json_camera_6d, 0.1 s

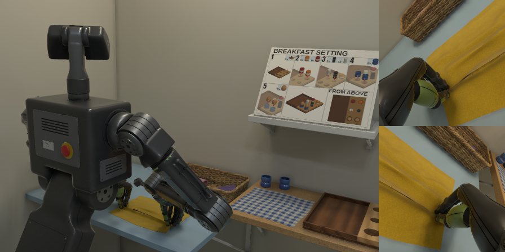R -79 373 1436, -4 97 23, 59 -17 79, 0, tips 14 40 125, 22 51 126, 7 52 126, -13 47 121, -27 48 109. L -278 337 1575, -3 97 23, -59 17 -79, 0, tips 15 -34 124, 22 -47 125, 5 -46 125, -12 -47 122, -28 -49 110. Base. Camera 707, 2 -97 -23
{"right": {"position": [-0.079, 0.373, 1.436], "rotation": [-0.809, -0.167, 0.564, 0.587, -0.167, 0.792], "gripper": 0.000, "thumb": [0.014, 0.040, 0.125], "index": [0.022, 0.051, 0.126], "middle": [0.007, 0.052, 0.126], "ring": [-0.013, 0.047, 0.121], "little": [-0.027, 0.048, 0.109]}, "left": {"position": [-0.278, 0.337, 1.575], "rotation": [0.805, 0.155, -0.573, -0.593, 0.169, -0.788], "gripper": 0.000, "thumb": [0.015, -0.034, 0.124], "index": [0.022, -0.047, 0.125], "middle": [0.005, -0.046, 0.125], "ring": [-0.012, -0.047, 0.122], "little": [-0.028, -0.049, 0.110]}, "base": [0.000, 0.000, 0.000]}

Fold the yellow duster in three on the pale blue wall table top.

{"right": {"position": [-0.075, 0.361, 1.439], "rotation": [-0.809, -0.159, 0.565, 0.587, -0.165, 0.793], "gripper": 0.000, "thumb": [0.020, 0.079, 0.105], "index": [0.018, 0.030, 0.116], "middle": [0.005, 0.041, 0.120], "ring": [-0.013, 0.047, 0.121], "little": [-0.027, 0.048, 0.109]}, "left": {"position": [-0.274, 0.326, 1.577], "rotation": [0.808, 0.154, -0.569, -0.589, 0.167, -0.791], "gripper": 0.000, "thumb": [0.019, -0.068, 0.108], "index": [0.019, -0.029, 0.116], "middle": [0.005, -0.037, 0.119], "ring": [-0.012, -0.047, 0.122], "little": [-0.028, -0.049, 0.110]}, "base": [0.000, 0.000, 0.000]}
